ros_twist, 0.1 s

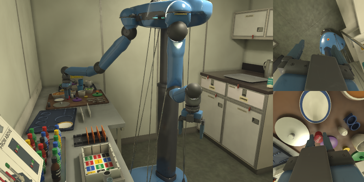R 378 -699 931, 0 0 -100, -75 -66 0, 31. L 246 452 961, 0 0 -100, 34 -94 0, 94. Base. Camera 1083 988 1445, -64 -72 -26, -75 67 -1

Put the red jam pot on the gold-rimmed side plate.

right_twist: {linear: {x: 0.130, y: 0.254, z: 0.007}, angular: {x: -0.01, y: -0.01, z: -0.32}}
right_gripper: {position: 0.030}
left_twist: {linear: {x: 0.000, y: 0.000, z: 0.000}, angular: {x: 0.00, y: 0.00, z: 0.00}}
left_gripper: {position: 0.094}
cmd_vel: {linear: {x: 0.000, y: 0.000}, angular: {z: 0.00}}
